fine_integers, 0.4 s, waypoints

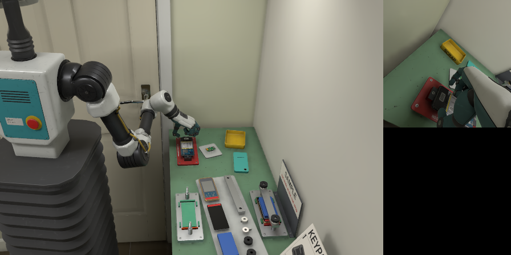R 411 -422 49, 0 0 -100, 16 -99 0, 36, tips 15 11 112, 15 82 114, 6 43 74, -10 40 66, -21 39 59. Base. Camera -948 -572 986, 83 8 -55, 10 -100 1
41117,-42205,4858,31301,2563,65,3646,1525,1118,11208,1465,8213,11351,640,4316,7385,-1005,4023,6605,-2117,3940,5935,0,0,0

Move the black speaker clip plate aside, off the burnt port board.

41132,-42194,2712,31302,2573,-52,2877,1625,1618,10708,1665,7712,10751,641,4348,7345,-1009,4016,6595,-2175,3949,5889,-4,-2,-1
